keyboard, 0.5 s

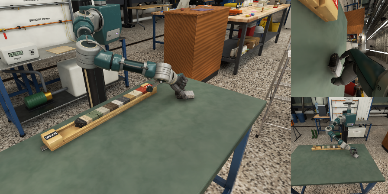R 186 476 879, 67 74 -2, 3 0 100, 49, tips 15 3 124, 15 90 125, 6 44 74, -10 40 66, -21 39 60. Base. Camera 504, -1 49 87, 100 3 0

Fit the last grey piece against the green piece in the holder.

> f1 x20 thumb 0 13 0 index 0 -15 0
